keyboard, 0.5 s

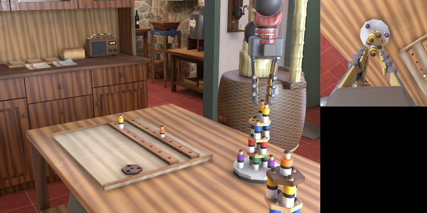R 303 294 1110, 0 100 -1, -100 0 3, 28. Base. Camera 537, 0 28 96, 100 2 0

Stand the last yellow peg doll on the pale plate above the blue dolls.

> a54 r17 w40 e4 z6
